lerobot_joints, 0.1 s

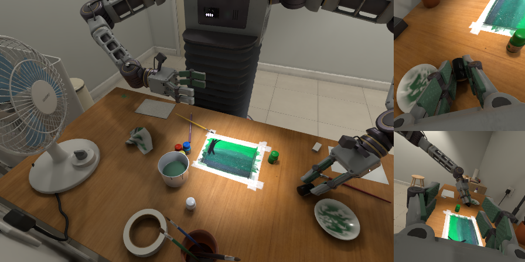R joints 67 49 -89 108 -2 32 -110, 497 52 192, -1 100 -1, 100 1 0, 81. L joints 56 83 -78 92 133 -37 -69, 596 443 36, 50 -55 -67, -74 -68 0, 25. Torso joints 258. Camera 962 266 525, -63 -30 -72, -40 92 -3
{"right_j1.pos": 67.1, "right_j2.pos": 49.4, "right_j3.pos": -89.2, "right_j4.pos": 107.6, "right_j5.pos": -2.2, "right_j6.pos": 31.9, "right_j7.pos": -110.4, "right_grip.pos": 72, "left_j1.pos": 56.2, "left_j2.pos": 82.6, "left_j3.pos": -78.5, "left_j4.pos": 92.1, "left_j5.pos": 132.9, "left_j6.pos": -37.2, "left_j7.pos": -68.8, "left_grip.pos": 22, "t1.pos": 257.9}

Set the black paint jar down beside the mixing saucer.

{"right_j1.pos": 67.1, "right_j2.pos": 49.4, "right_j3.pos": -89.2, "right_j4.pos": 107.6, "right_j5.pos": -2.2, "right_j6.pos": 31.9, "right_j7.pos": -110.5, "right_grip.pos": 72, "left_j1.pos": 57.5, "left_j2.pos": 83.7, "left_j3.pos": -77.7, "left_j4.pos": 93.8, "left_j5.pos": 130.4, "left_j6.pos": -38.1, "left_j7.pos": -65.7, "left_grip.pos": 0, "t1.pos": 258.0}
